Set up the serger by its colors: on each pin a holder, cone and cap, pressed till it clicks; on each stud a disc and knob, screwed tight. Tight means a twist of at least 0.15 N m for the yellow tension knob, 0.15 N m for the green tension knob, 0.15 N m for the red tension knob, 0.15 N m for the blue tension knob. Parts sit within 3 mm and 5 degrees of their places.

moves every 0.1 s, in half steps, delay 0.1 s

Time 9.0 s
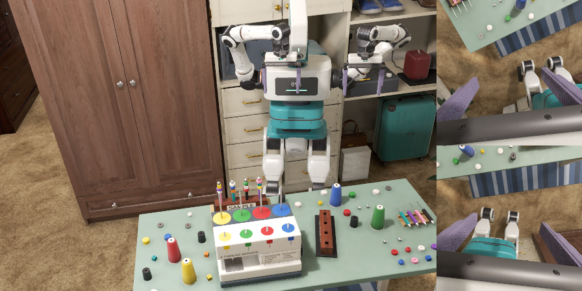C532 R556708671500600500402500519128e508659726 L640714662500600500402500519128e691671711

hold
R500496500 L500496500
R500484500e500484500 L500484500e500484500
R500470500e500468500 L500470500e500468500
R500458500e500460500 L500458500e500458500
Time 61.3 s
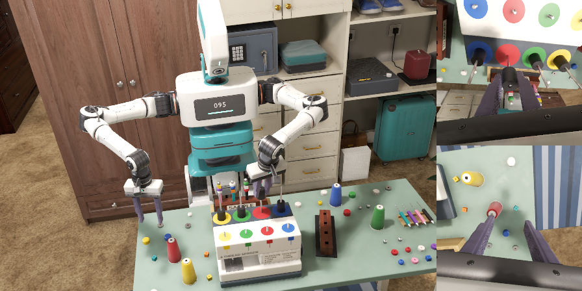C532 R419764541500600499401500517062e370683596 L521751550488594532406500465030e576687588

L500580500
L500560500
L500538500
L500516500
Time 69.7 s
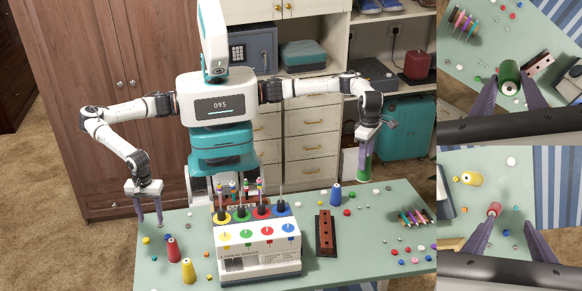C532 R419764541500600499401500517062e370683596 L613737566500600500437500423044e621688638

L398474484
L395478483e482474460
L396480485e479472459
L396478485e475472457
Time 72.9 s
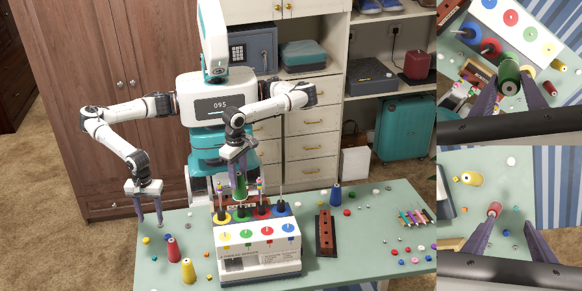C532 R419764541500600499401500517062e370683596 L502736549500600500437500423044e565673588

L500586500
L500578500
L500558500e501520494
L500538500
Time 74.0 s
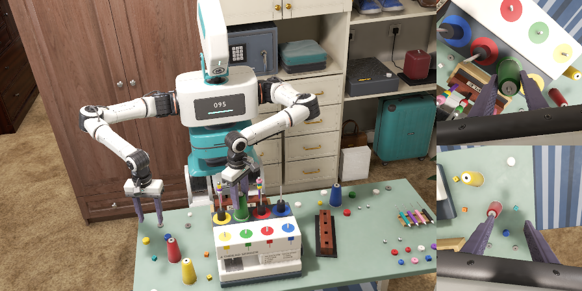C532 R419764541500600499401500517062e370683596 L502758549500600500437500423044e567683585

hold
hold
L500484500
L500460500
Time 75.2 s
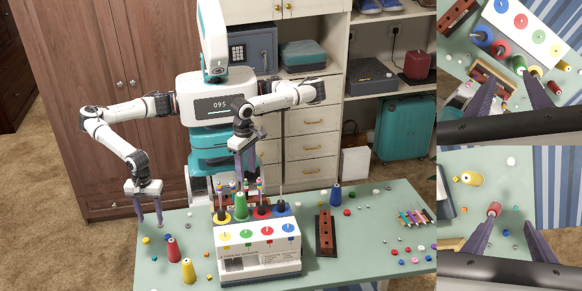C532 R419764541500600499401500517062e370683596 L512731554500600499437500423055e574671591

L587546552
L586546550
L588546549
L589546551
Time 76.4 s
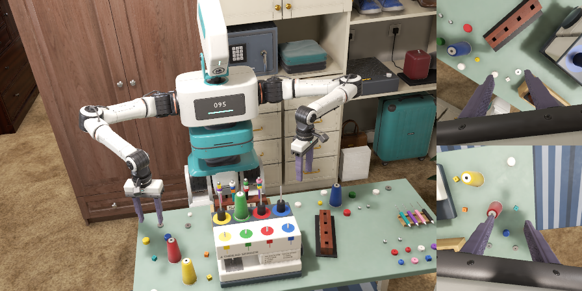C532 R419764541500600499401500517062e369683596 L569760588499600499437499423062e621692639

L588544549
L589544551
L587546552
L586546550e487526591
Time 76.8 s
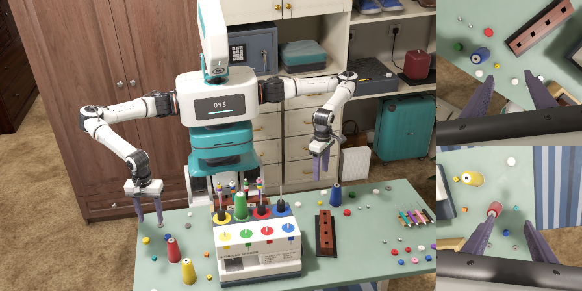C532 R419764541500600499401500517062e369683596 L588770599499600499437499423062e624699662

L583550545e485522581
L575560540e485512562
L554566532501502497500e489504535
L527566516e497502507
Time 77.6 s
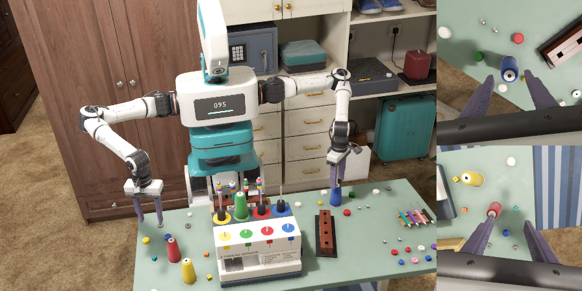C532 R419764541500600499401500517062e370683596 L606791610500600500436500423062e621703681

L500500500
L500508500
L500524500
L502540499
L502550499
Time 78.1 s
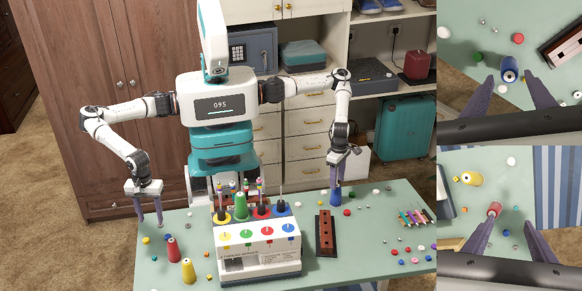C532 R419764541500600499401500517062e370683596 L606793610500600500436500423062e621703680

L499550498
L500544500
L500530500
L500514500
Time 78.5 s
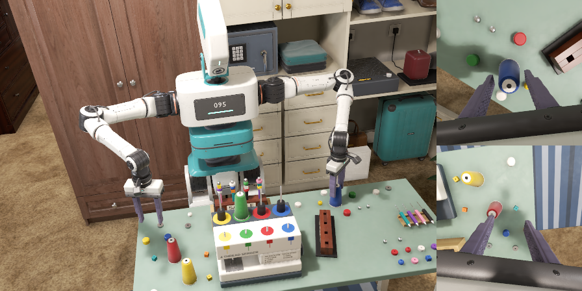C532 R419764541500600499401500517062e370683596 L606804610500600500436500423062e622702675

hold
hold
L500500500500500500476
hold
hold
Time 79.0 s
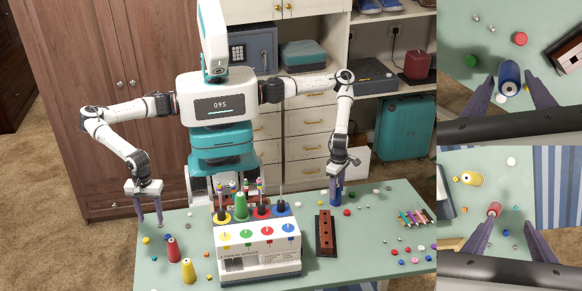C532 R419764541500600499401500517062e370683596 L606805610500600500436500423062e623702674

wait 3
L500500500500500500492
hold
hold
L496474498
L489448490
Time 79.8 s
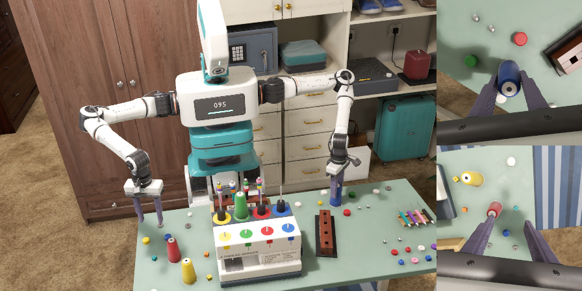C532 R419764541500600499401500517062e370683596 L606805610500600500436500423044e622702675

L471430476
L454422461
L446420451
L443422451
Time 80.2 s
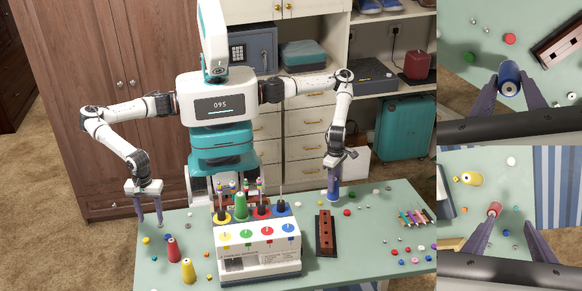C532 R419764541500600499401500517062e370683596 L599789603501600500436500423044e623701670

L441424452
L440424450
L440424450
L440424450501498502500
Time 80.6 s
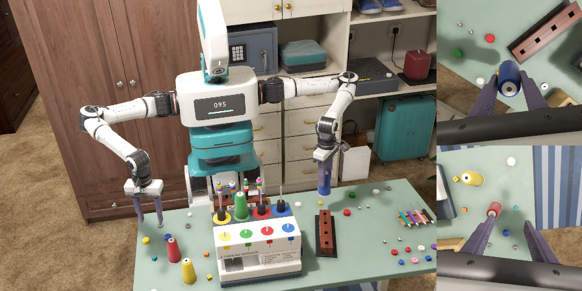C532 R419764541500600499401500517062e370683596 L586772592501600500436500423044e624698655

L442424449e490462424
L442424449e484460422
L443424451e479462426
L441426452e473460427
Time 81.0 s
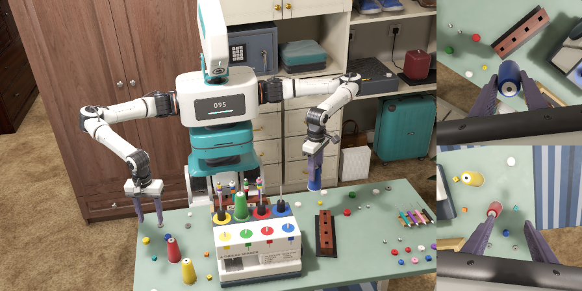C532 R419764541500600499401500517062e370682596 L574755581500600500437500423044e620690637

L440424450e467458429
L440424450e458452430
L440424450
L442424449
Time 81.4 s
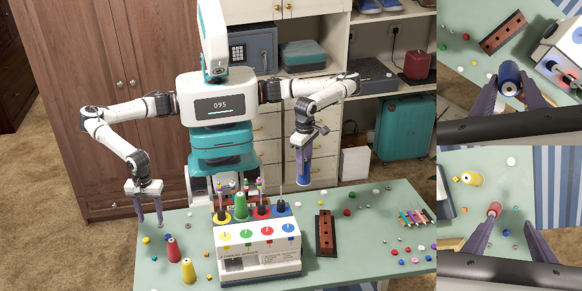C532 R419764541500600499401500517062e370683596 L562741572500600501437501423044e614682625

L439426449
L438432447498500501500
L433444443
L434464445
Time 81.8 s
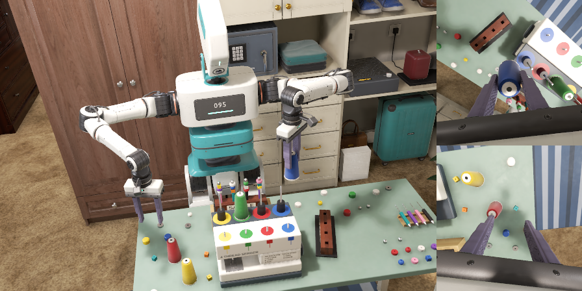C532 R419764541500600499401500517062e370683596 L549725560500600501437501423044e602673611

L455504462
L482538483e490506488
L498534497
hold
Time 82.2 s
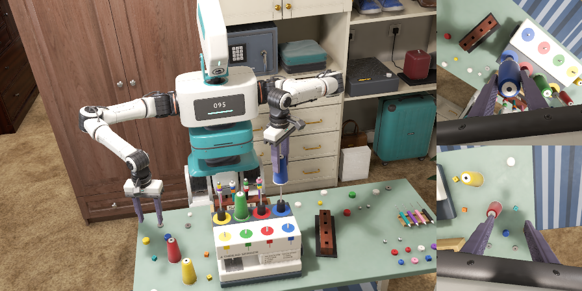C532 R419764541500600499401500517062e370683596 L539726552500600500437500423044e593671603

L500502500
L500500500
hold
L503506501
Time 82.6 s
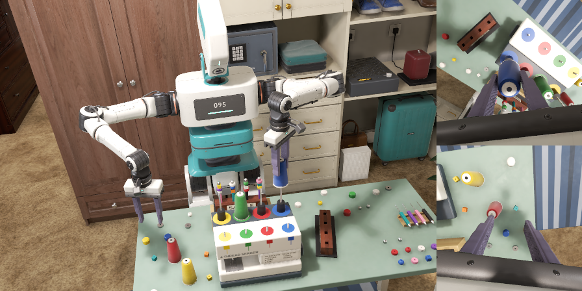C532 R419764541500600499401500517062e370683596 L539726552500600500437500423044e593671603

L502514499
L502520499
L500522500
L500532500
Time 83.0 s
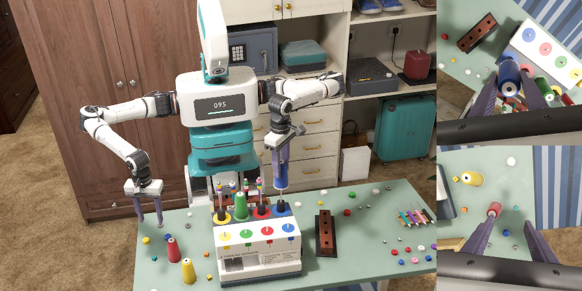C532 R419764541500600499401500517062e370683596 L540729552500600500437500423044e594673603

L500548500
L500568500
L500582500
L500586500
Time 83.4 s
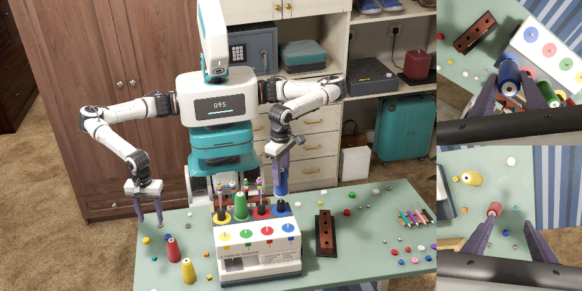C532 R419764541500600499401500517062e370683596 L540739552500600500437500423044e595677602

L500578500
L500558500
L500536500
L500518500e500500500
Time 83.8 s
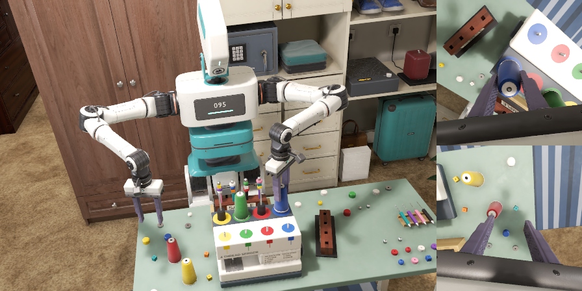C532 R419764541500600499401500517062e370683596 L540756552500600500437500423044e596685601

hold
hold
hold
L500502500500500500511
hold
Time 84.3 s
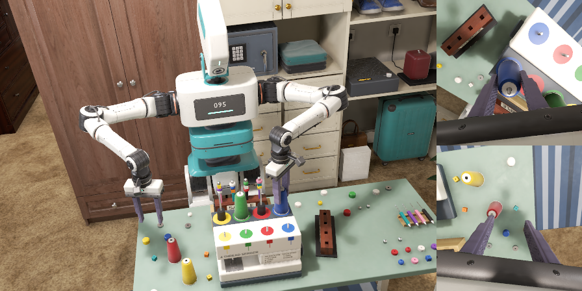C532 R419764541500600499401500517062e370683596 L540758552500600500437500423044e596684601

hold
hold
R509506492500504500500 L500486500
R525518480500512500500 L500464500500496500500
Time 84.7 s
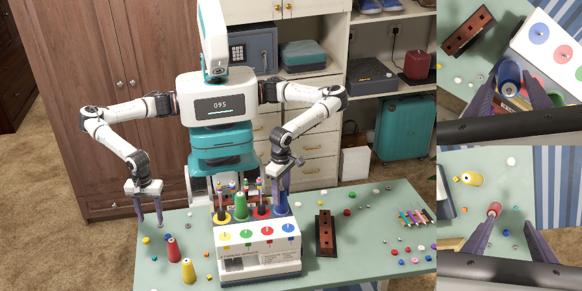C532 R419764541500600499401500517062e370683595 L540758552500600500437500423055e596684601

R544532465500522500500 L500438500500492500500
R561544450500530500500 L500416500500488500500
R570552442500534500500 L512408504500486500500
R572554442500534500500 L534416512501484502500
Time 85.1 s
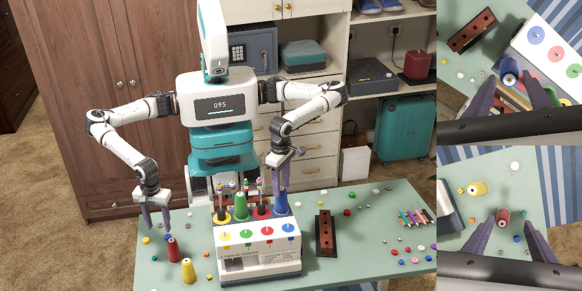C532 R428771534499600500405499532062e379684587 L540746552500600500441500419055e596680602

R571554444499534498500 L558450520501484502500
R570556442499534498500 L577494529500484500500e549502552
R557556452497530499500 L587528533502486499491
R539552468498522501500 L587542530502486499500
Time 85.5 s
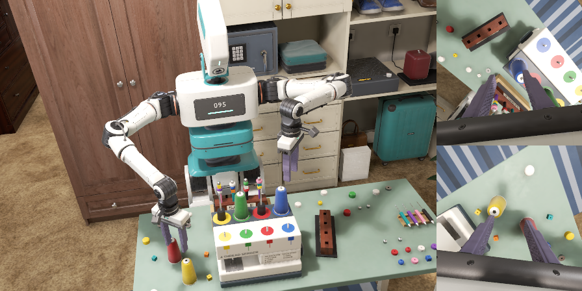C532 R443783522500600501416499555062e397691575 L551735556499600500451499413055e603677610

R520538483497512499500 L586546531502484499500
R507518493 L584546532500484500500
L584546532500484500500
R499498498500500500500 L586546531502486499500
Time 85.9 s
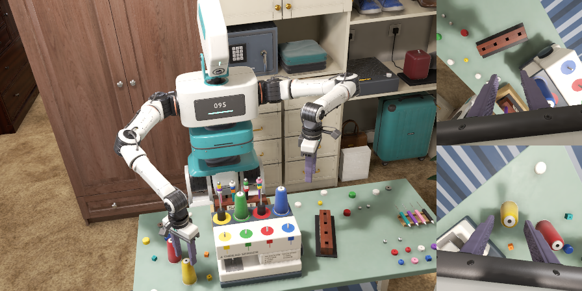C532 R449791517500600500423500563062e405697572 L572746564499600500463499407046e616686628

L586544531501486497500e529522565
R500500500 L586544531499484498500
L583544530500484500500
L586546531502486499500
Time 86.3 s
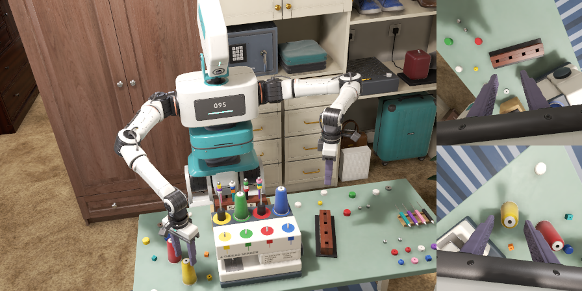C532 R449791517500600501423499563062e405697572 L588754570499600500472499404046e621690638

L576542527502486499500
L561532521500488500500
L539520513499494498500
L516508507499498498500
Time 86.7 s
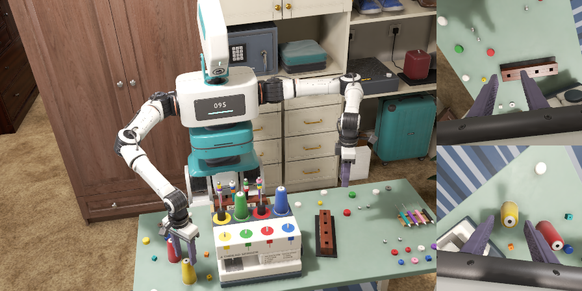C532 R449791517500600501423500563062e405697572 L606764577499600500483500401046e624696650

hold
hold
hold
hold
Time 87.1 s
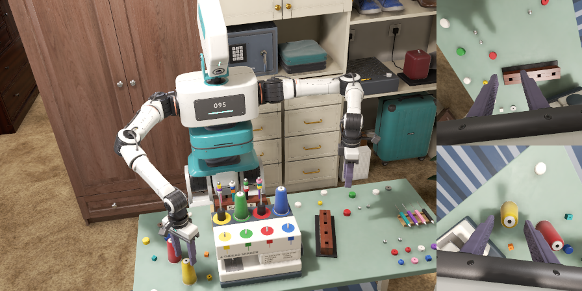C532 R449791517500600501423499563062e405697572 L607764577500600500483500401046e624696651

hold
L499498498
hold
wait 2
R500516500
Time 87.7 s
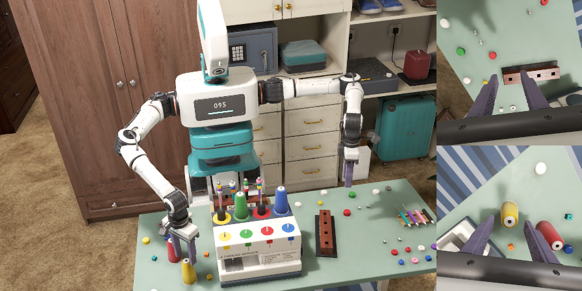C532 R449791517500600501423499563062e405697572 L607764577500600500483500401046e624696650

R498534501
R498548501
R498552501
R500548500
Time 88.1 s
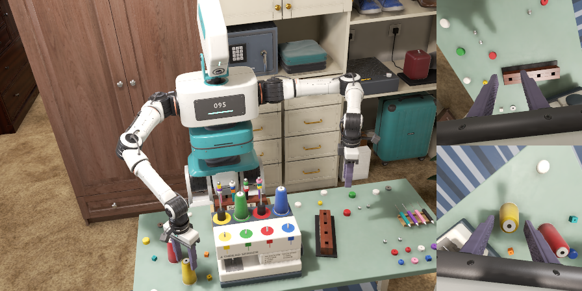C532 R449798517500600501423499563062e406701571 L607764577500600500483500401046e624696650

R500540500
R500522500
hold
R500500500
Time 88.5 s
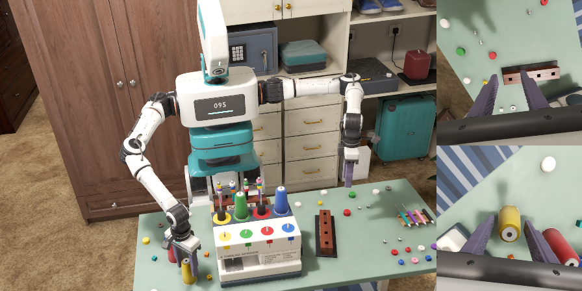C532 R449805517500600501423499563062e408706571 L607764577500600500483500401046e624696650

R500500500500500500477
hold
hold
hold
hold
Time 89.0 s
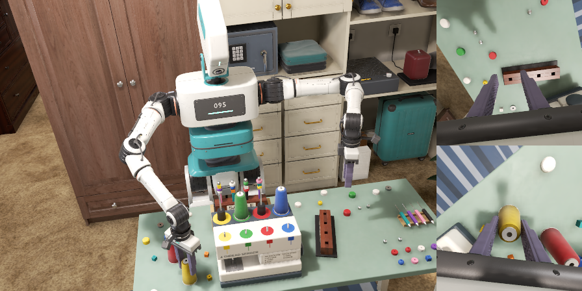C532 R449805517500600501423499563044e408706571 L607764577500600500483500401046e624696650

hold
R500500500500500500492
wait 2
R500476500e496480500
R500450500e489460502
R499422498
R500406500
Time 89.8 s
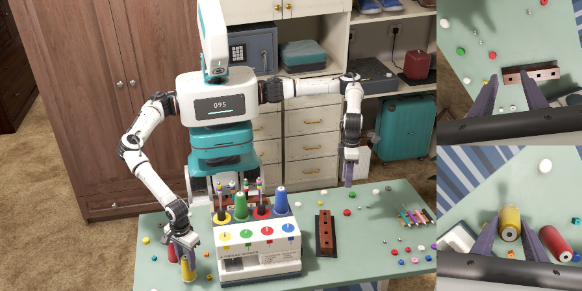C532 R449796517500600500423500563044e406699571 L607764577500600500483500401046e624696650

R500396500
R501396502
R500396500
R503396501500500500500
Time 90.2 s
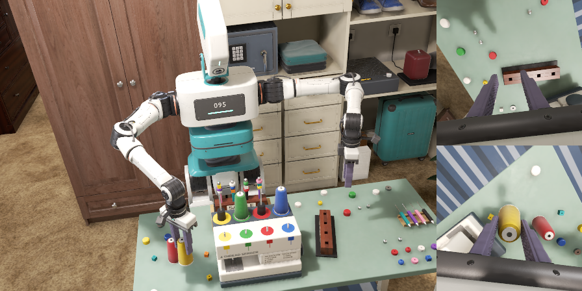C532 R449776517500600500423500563044e403690573 L607764577500600500483500401046e624696650

R506398506
R511400510
R517402515e507448512
R526404522
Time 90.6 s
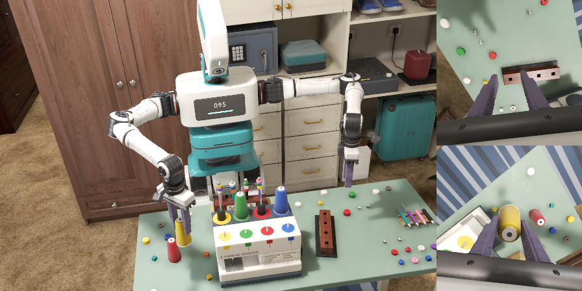C532 R451751519500600500423500563044e402677576 L607764577500600500483500401046e624696650

R535410530
R547418537
R557430545500502500500
R564442552
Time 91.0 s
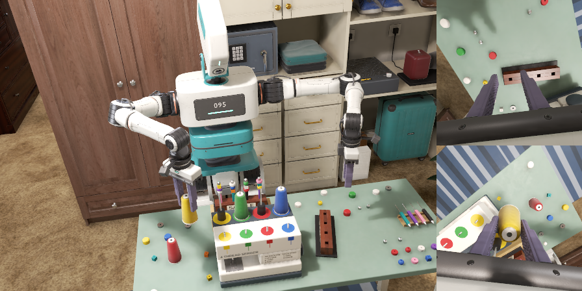C532 R459734526500600500423500564044e404670578 L607764577500600500483500401046e624696650

R568452556
R571460560
R574468562e536468508
R572476558
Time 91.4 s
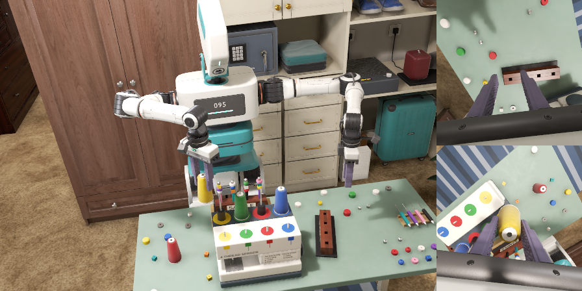C532 R474725539499600500423500564044e410663579 L607764577500600500483500401046e624696650

R551500543
R527524523
R509522506
R501508502
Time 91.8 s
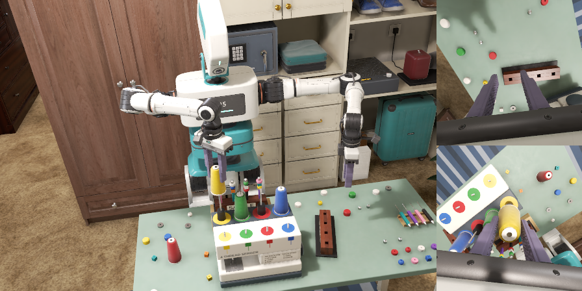C532 R483726547500600500423500564044e416660580 L607764577500600500483500401046e624695650

R500500500
hold
hold
R499506498
R500512500
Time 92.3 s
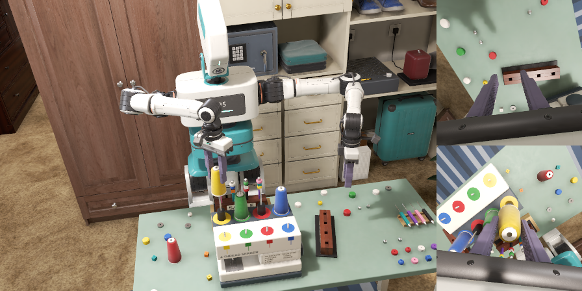C532 R483726547500600500423500564044e416660580 L607764577500600500483500401046e624695650

R500516500
R500522500
R500534500
R500548500
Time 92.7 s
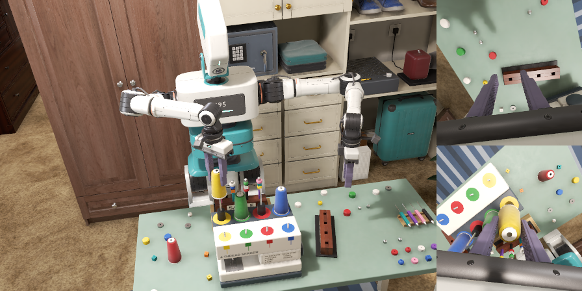C532 R483730547500600500423500564044e416662579 L607764577500600500483500401046e624695650

R499566498
R499582498e497528488
R500586500e501528487
R501578502
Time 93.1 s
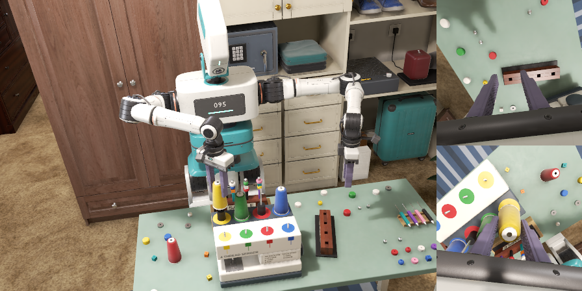C532 R483744546500600500423500564044e415667576 L607764577500600500483500401046e624695650

R500558500
R500536500
R500516500
hold
